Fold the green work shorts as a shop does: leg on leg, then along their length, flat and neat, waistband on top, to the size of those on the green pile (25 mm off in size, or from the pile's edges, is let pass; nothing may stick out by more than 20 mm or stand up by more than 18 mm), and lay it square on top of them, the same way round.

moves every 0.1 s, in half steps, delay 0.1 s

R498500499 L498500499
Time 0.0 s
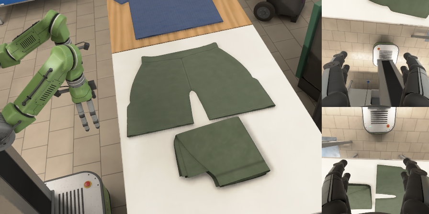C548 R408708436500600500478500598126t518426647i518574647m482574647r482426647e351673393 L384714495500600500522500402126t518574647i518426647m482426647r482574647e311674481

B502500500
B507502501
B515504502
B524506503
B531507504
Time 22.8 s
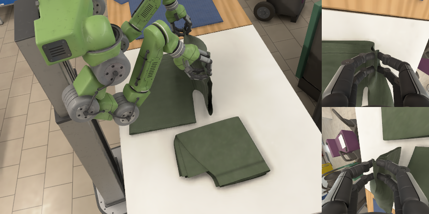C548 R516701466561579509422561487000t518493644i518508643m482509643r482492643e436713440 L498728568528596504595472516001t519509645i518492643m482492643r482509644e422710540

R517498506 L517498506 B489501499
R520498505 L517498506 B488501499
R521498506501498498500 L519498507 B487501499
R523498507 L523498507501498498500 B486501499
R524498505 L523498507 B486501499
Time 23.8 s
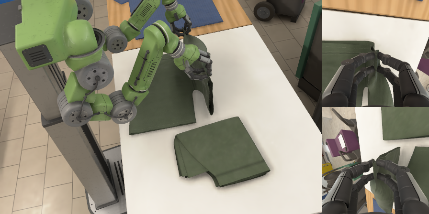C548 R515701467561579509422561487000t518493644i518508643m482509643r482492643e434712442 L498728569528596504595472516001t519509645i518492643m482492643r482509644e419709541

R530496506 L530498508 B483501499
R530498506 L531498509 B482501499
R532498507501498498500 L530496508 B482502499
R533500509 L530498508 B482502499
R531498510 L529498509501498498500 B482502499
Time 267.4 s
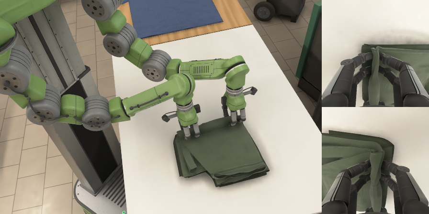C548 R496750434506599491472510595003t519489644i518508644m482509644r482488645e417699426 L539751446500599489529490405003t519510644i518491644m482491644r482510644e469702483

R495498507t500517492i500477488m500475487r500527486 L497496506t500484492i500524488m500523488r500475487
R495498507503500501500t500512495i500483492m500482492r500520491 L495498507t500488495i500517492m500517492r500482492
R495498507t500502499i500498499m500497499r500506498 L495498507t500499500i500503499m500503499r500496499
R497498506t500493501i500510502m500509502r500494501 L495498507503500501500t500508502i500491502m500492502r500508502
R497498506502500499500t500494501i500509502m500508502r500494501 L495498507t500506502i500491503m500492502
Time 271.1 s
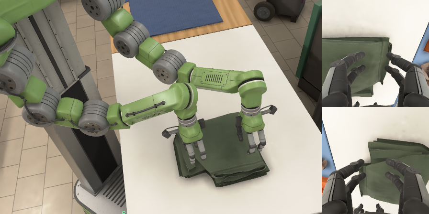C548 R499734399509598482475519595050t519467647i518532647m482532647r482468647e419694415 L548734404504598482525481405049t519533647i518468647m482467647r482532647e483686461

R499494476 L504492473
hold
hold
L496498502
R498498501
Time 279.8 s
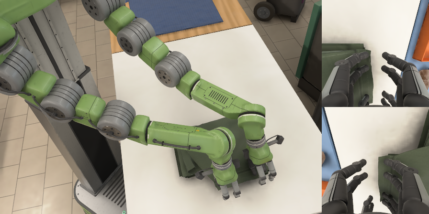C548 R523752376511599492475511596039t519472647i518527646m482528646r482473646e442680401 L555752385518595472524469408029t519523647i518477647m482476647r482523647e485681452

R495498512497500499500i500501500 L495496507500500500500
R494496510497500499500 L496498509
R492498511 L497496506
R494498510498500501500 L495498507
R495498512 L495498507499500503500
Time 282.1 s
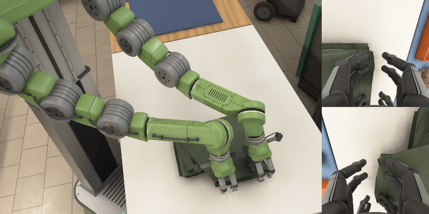C548 R522750380510599488475514596040t519472647i518528647m482528647r482473646e440682404 L554750388516595472525469408029t519523647i518477647m482477647r482523647e484683454

R497472499i500500499 L496470500
R499474494499500498500i500499500 L498474496
R500478487501500497500 L499478494501500497500
R501480481 L500480491
R500482482501500497500 L500480491501500497500
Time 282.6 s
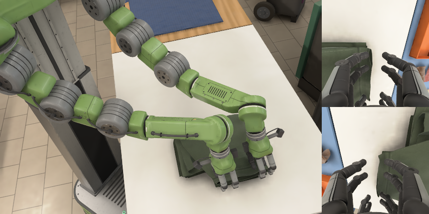C548 R523744378511599489475514596040t519472647i518528647m482528647r482473646e440681403 L554744387517595473524469408029t519523647i518477647m482477647r482523647e484682454

R499488489
L497492499
hold
hold
R502510490505500504500
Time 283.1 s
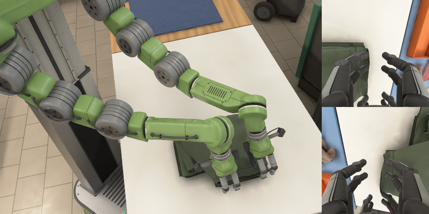C548 R523743376512599489475514596040t519472647i518528647m482528647r482473646e440681402 L555742386518595473524469408029t519523647i518477647m482477647r482523647e484682453

R506522481507500510500
R506524481506500508500
R502522490504500503500
R496522493
R496520493
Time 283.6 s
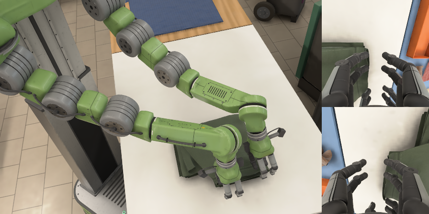C548 R525749373507600493474509596040t519472647i518528647m482528647r482473646e446672398 L555743385518595473524469408029t519523647i518477647m482477647r482523647e484682453

R495520496
R496516497
R493514499
R493508499
hold
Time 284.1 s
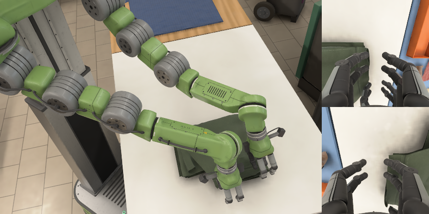C548 R525754372507599493475509596040t519472647i518528647m482528647r482473646e449667397 L555742386518595473524469408029t519523647i518477647m482477647r482523647e484682453

hold
hold
hold
hold
R495500503497500499500e491518505
R493502504495500496500
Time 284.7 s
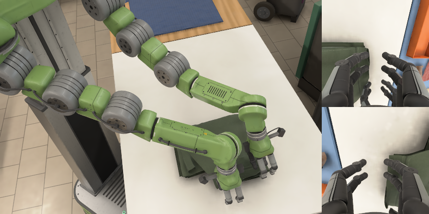C548 R525754372508599492475509596040t519472647i518528647m482528647r482473646e449668397 L555742386518595473524469408029t519523647i518477647m482477647r482523647e484682453

R489504506494500497500
R489502506493500495500
R491502505493500495500
R489506506494500497500
R493504504494500497500
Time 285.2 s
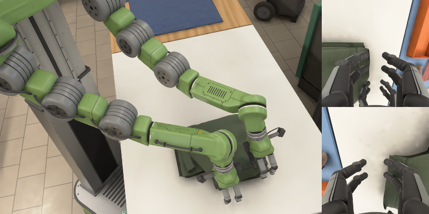C548 R524755372512598487475516596040t519472647i518528647m482528647r482473646e443680400 L555742386518595473524469408029t519523647i518477647m482477647r482523647e484682453

R494504505494498497500
Ri500501500
R495502503497500499500
hold
hold
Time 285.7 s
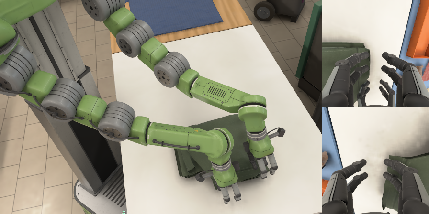C548 R524756373513598484475519595039t519472647i518527647m482527646r482473646e441683402 L555742386518595473524469408029t519523647i518477647m482477647r482523647e484682453

R496500500
Ri500502500
R496498500
R496480500m500502501 L497492508
R495456498i500502500 L499484516501500502500
R496442497 L501476524500500504500
R496440497i500501500 L502474530501502506500
R490456507502512499500i500499500m500500499e500504500 L502472535501502506500e510490506
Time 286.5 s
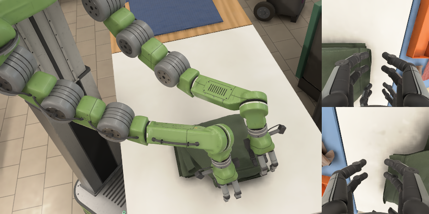C548 R524748372513598484475519595041t519472647i518529646m482529647r482473646e440683402 L555739389516595473525470408029t519523647i518477647m482477647r482523647e485682455

R482474518506528499500m500499499 L504470534501502506500e510492515
R480488526506536499500 L502468535501502506500
R480488526506536499500 L504466534500502504500
R478490527506536499500 L504470534501502506500
R477490525508536498500r500499500 L503472532501502506500
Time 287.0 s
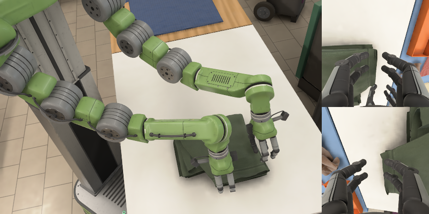C548 R520742377511598485499515599040t519472647i518528646m482528646r482473646e437687404 L557732398511596473525471407029t519523647i518477647m482477647r482523647e487682459

R477490525508536498500 L502474526
R477492525507536501500 L500480522500500504500
R479492525507536501500 L499486512
R479494525506536499500 L498492505
R477494525508536498500
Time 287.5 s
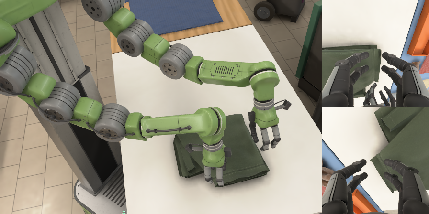C548 R515740384507599488531509595040t519472647i518528646m482528646r482472646e435690407 L558727403507596473525472407029t519523647i518477647m482477647r482523647e489680461

R477496525508536498500
R479494525508536498500
R477498525507536501500t500499500i500501500m500501500
R477498525507536501500
R477500525506536499500
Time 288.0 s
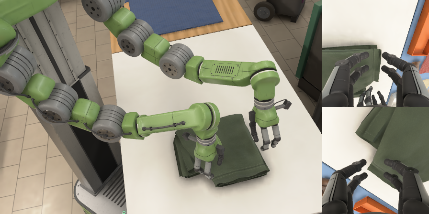C548 R510740391505600493560503580041t519472647i518528646m482528646r482472646e431694409 L558727403507596473525472407029t519523647i518477647m482477647r482523647e489680461

R479498525506536499500
R477502525508536498500
R479502525508536498500
R476504524506536499500
R477502525506536499500
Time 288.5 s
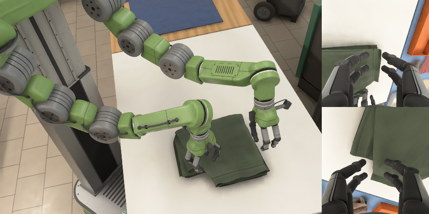C548 R505740397505600497582497557042t519471647i518529646m482529646r482472646e427698411 L558727403507596473525472407029t519523647i518477647m482477647r482523647e489680461

R477502525508536498500r500499500
R479502525508536498500
R480504522507534501500
R483504516504522500500
R492500506
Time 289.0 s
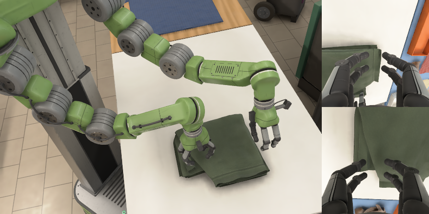C548 R500742403506600501596494529042t519471647i518529646m482529646r482471646e423701412 L558727403507596473525472407029t519523647i518477647m482477647r482523647e489680461

R496498502502502499500
hold
hold
R496508497
R497518495
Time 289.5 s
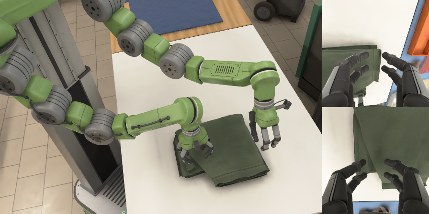C548 R500742404506600502596493527042t519471647i518529646m482529646r482471646e422702412 L558727403507596473525472407029t519523647i518477647m482477647r482523647e489680461

R497524495
R495524496t500498500i500502500m500502500r500498500
R494522497
R494518497t500497500i500503500m500503500r500498500
R495516498r500498500
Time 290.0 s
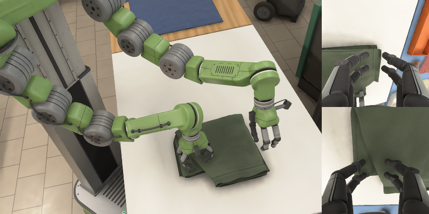C548 R500748403506600502596494527045t519470647i518530646m482530646r482470646e421704412 L558727403507596473525472407029t519523647i518477647m482477647r482523647e489680461

R493516499t500497500i500503500m500503500r500497500
R493516499m500503500
R493516499t500498500i500503500r500497500
R493514499t500498500m500502500
R493514499t500497500i500503500m500503500r500497500
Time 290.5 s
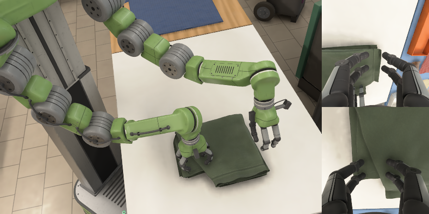C548 R499752403507600502596493527051t519467647i518534646m482534646r482467646e419705412 L558727403507596473525472407029t519523647i518477647m482477647r482523647e489680461

R493514499t500496500i500503501r500496501
R493516499t500495500i500504501m500504501r500495501
R495516498i500504500m500504501r500495501
R493516499t499496500i500504500m500504501r500495501
hold
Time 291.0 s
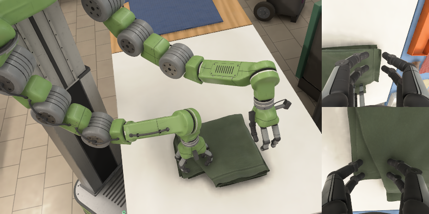C548 R499754402507600502596493527057t519463646i518536646m482536647r482464646e419706412 L558727403507596473525472407029t519523647i518477647m482477647r482523647e489680461

hold
Rr500495501
Ri500503501
Rm500503500r500495500
Rt501499501
hold
Rt501500501
hold
Ri500501500
R495504498m500501500
R496492500
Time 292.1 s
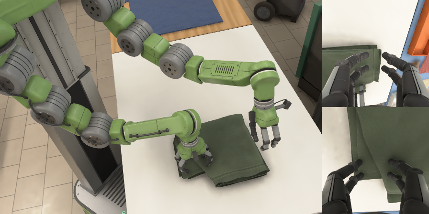C548 R498754402507600502596493527059t519463647i518538647m482538646r482462646e419706412 L558727403507596473525472407029t519523647i518477647m482477647r482523647e489680461

R496478500i500501501
R496468500m500501501r500498501
R497462499t500500499i500499500m500500501r500502500
R498460501t500504499i500495499m500495499r500506499
R496462500498498501500t500509498i500488498m500488498r500512498
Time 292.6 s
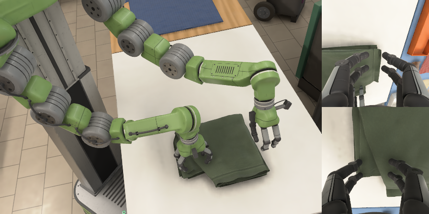C548 R498748402506600502596493527060t519462647i518538647m482539647r482460647e420704412 L558727403507596473525472407029t519523647i518477647m482477647r482523647e489680461

R490472494498490501500t499500500i500500499m500499500r500501500
R483482489497484499500t500496501i500504501m500504501
R476488485496478500500t500494501i500506501m500506501r500495501
R474486484496474500500t500498500
R472484481496470500500t500499500i500502500m500502500r500498500
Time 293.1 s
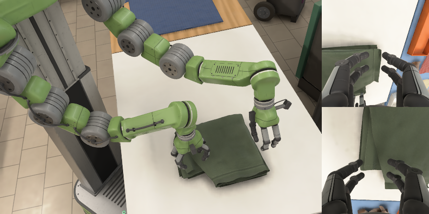C548 R495742400506600500592494539059t519463647i518537647m482537647r482463647e418704411 L558727403507596473525472407029t519523647i518477647m482477647r482523647e489680461

R469482480494466501500t500499500m500502500r500498500
R468480478493464499500
R466480477493464499500t500498500i500502500m500502500r500498500
R465480476494462501500
R463478477494462501500
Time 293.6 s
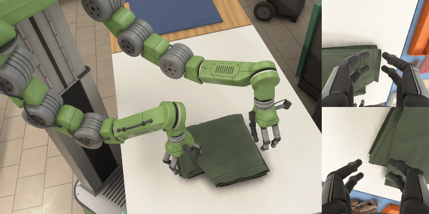C548 R487738394508600497576496565062t519461647i518539647m482539647r482461647e411704411 L558727403507596473525472407029t519523647i518477647m482477647r482523647e489680461

R463478477493460499500t500499500i500501500r500499500
R463478477493460499500t500499500i500501500m500502500r500498500
R465478476493460499500t500499500e470480498 Le502500499
R464478474494460501500t500498500i500502500e468476499 Le502502499
R465480476492462502500e470480500 Le502502499
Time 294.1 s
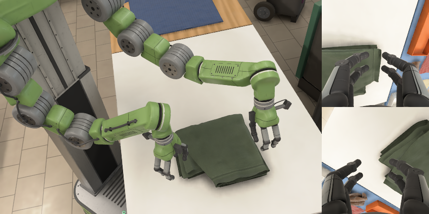C548 R479732388510599494549500587065t519460647i518540647m482541647r482459647e403701410 L558727403507596473525472407029t519523647i518477647m482477647r482523647e489680461

R466482477491462500500i500502500m500501500r500499500
R468480478493464499500
R469482480496466500500t500499500m500501500r500499500
R470482482496470500500i500501500m500501500r500499500
R473484483494472501500r500499500
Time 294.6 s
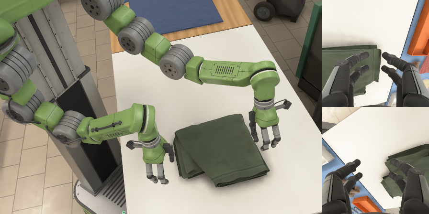C548 R471727382512599492518505598068t519458647i518542647m482542647r482458647e396698410 L558727403507596473525472407029t519523647i518477647m482477647r482523647e489681461

R476486485496476500500m500501500r500499500
R481490490496480500500
R487494493
hold
R498498501500500500500
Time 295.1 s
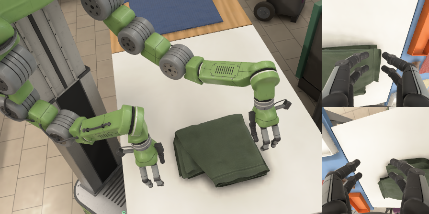C548 R466725379514599491502509600069t519457647i518542647m482542647r482458647e393697411 L558727403507596473525472407029t519523647i518477647m482477647r482523647e489681461

hold
L496498505t500502500i500498500m500499500r500501500
L489494522
L483490541t500503500i500497500m500497500r500503500
L478488557
L473490564t500502500i500497500m500497500r500503500
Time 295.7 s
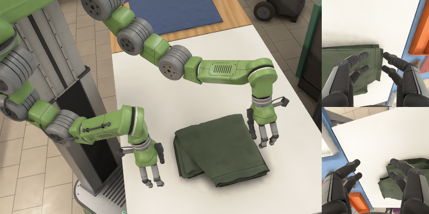C548 R466725379514599491502509600069t519457647i518542647m482542647r482458647e393697411 L556726408507596473525472407034t519525647i518475647m482475647r482525647e486686465

L470492572t500503500i500496500m500497500r500503500
L468492577500502500500i500497500
L469494584t500504500i500496500m500496500r500504500
L467494587498500501500i500498500m500497500r500503500
L464496591t500505500i500495500m500495500r500505500
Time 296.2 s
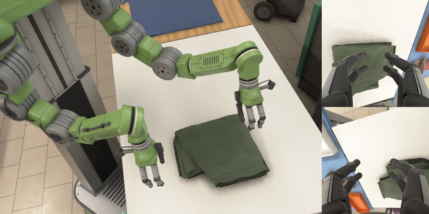C548 R466725379514599491502509600069t519457647i518542647m482542647r482458647e393697411 L549724427508596472524471407043t519530647i518470647m482471647r482529647e478695477

L461498595t500502500i500497500m500498500r500503500
L461500595t500506500i500494500m500494500r500506500
L461500595t500502500i500497500m500497500r500503500
L461502595t500506500i500493500m500493500r500507500
L464504595500500500500t500502500i500497500m500497500r500503500
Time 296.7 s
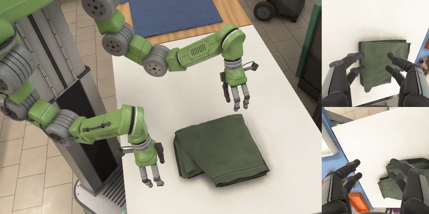C548 R466725379514599491502509600069t519457647i518542647m482542647r482458647e393697411 L539724451508595471525470408054t519535647i518465647m482465647r482535647e467700489

L465506593t500507500i500494500m500493500r500506500
L465506588t500503500i500498500m500497500r500502500
L465508584501502502500t500506500i500494500m500494500r500506500
L467510580t500502500i500497500m500497500r500503500
L471510574500500500500t500505500i500494500m500495500r500506500
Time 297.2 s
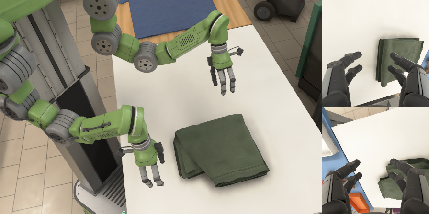C548 R466725379514599491502509600069t519457647i518542647m482542647r482458647e393697410 L531726473508595470524469408068t519542647i518458647m482458647r482542647e456701497

L473510566t500503500i500497500m500497500r500503500
L476510558t500505500i500495500m500496500r500505500
L479510547t500503500
L487506527
L494502510
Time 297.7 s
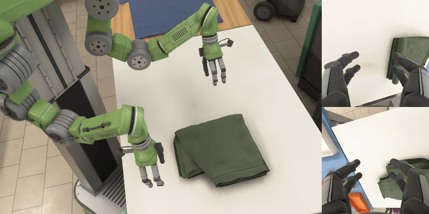C548 R466725379514599491502509600069t519457647i518542647m482542647r482458647e393697410 L525728488508595470524469408079t519548647i518453647m482453647r482547647e450701500

hold
hold
hold
R498498501t500501500i500499500m500499500r500501500 Lt500499500
R500500509500498500500t500503500i500496500m500496500r500505500 L498498492t500497500i500503500m500503500r500497500
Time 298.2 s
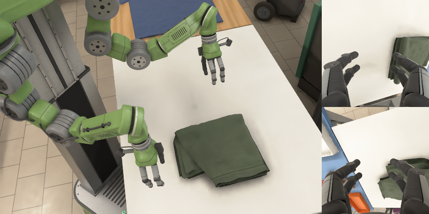C548 R466725379514599491502509600069t519457647i518542647m482542647r482458647e394697410 L525729489508595471525469408080t519548647i518452647m482453647r482548647e450701500

R505500518t500508499i500489499m500489499r500511499 L499500485501500502500t500491499i500511499m500511499r500488499
R507502526501496502500t500503500i500496500m500496500r500504500 L498502479503500501500t500497500i500504500m500503500r500496500
R509502529501496502500t500510499i500486498m500486498r500513498 L497502477503500501500t500490499i500514499m500514499r500486499e501496493
R510504531501496502500t500500501i500502500m500502500r500498500 L497502472505500502500t500499500i500500501m500499500r500501500e498492492
R510504533501496502500t500501500i500501500m500501500r500499500 L496502471t500499500i500502500m500502500r500498500
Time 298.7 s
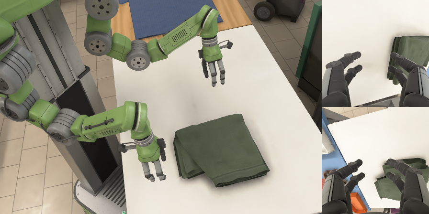C548 R468725385513599492499509600049t519466646i518531646m482531646r482469646e394697412 L525729484507596472525471408060t519539646i518463646m482463647r482537646e450700499

R511506537501494502500i500504501m500504501r500496501 L497504468505500502500t500500501m500498500
R511506539501494502500t500503500i500498501m500498501r500502501 L499506467505500502500t500497500i500503500m500503500r500497500
R512508541501494502500t500507499i500490499m500490499r500510499 L498506465505500502500i500505500m500505500r500495500
R515508542501492502500t500502500i500498500m500498500r500502500 L498506465504500500500t500488498i500518497m500518497r500482497
R514510544499492503500t500501500i500498500m500498500r500502500 L497506463505500502500t500496500i500504500m500504500r500496500
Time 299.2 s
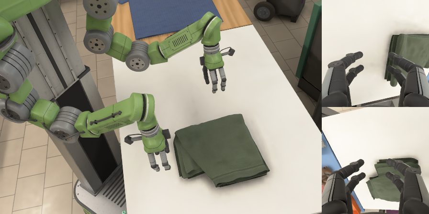C548 R472727395511599493494508599044t519469646i518529646m482529646r482471646e397697414 L525731476505597477525477406055t519536646i518465647m482465647r482535646e451701496

R514510544502494504500t500509499i500488498m500488498r500511498 L498508461505500502500t500496500i500503500m500503500r500497500
R515512546502494504500t500502500i500498500m500498500r500502500 L498508461505500502500t500499501i500501501m500501501r500499501
R515512546501492502500t500504500i500496500m500496500r500504500 L498508461505500502500t500491498i500514497m500513497r500487497
R515512546501492502500i500499500m500499500r500501500 L498508461505500502500t500496500i500504500m500504500r500497500
R513512547501494502500t500509498i500487497m500487497r500512497 L497508459505500502500t500496501i500503501m500503501r500497501
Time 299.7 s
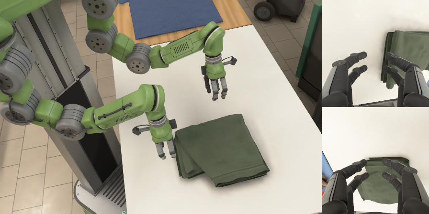C548 R476731406509599493487508599035t519474646i518525646m482525646r482475646e400698417 L525733466504598482526482405032t519526645i518478645m482478645r482522645e453701493

R513514547502494504500t500501501i500499501m500499501r500501501 L497508459505500502500t500498502i500500502m500500502r500500502
R514514544501492502500t500503501i500498501m500498501r500502501 L496510462505500502500t500496501i500503501m500503501r500497501
R513514543501492502500t500502501i500499502m500499502r500501502 L497510463505500502500t500494500i500505500m500505500r500496500
R513514543501494502500t500505500i500496500m500496500 L497510463505500502500t500494500i500506500m500505500r500495500
R513514543501494502500t500505500i500495500m500495500r500504500 L497508463504500500500t500494500i500505500m500505500r500495500
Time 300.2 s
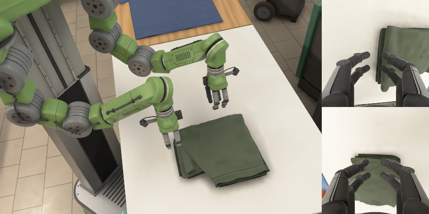C548 R481735418506600494481507598023t519480647i518519647m482519647r482481647e404698420 L524737456502599488526488404023t519520647i518481647m482481647r482520646e456701489

R512514541501494502500t500505500i500495500m500495500r500505500 L498510465504500500500t500494500i500506500m500505500r500495500
R512514536501494502500t500505500i500495500m500495500r500505500 L497510468505500502500t500494500m500505500r500495500
R511514535501494502500t500505500i500495500m500495500r500505500 L498508470t500494500i500505500m500505500r500495500
R510512533t500505500i500496500m500496500r500505500 L497508472503500501500m500505500r500495500
R509512529501496502500t500506498i500492497m500491497r500509497 L498508474503500501500t500494498i500509497m500508497r500492497
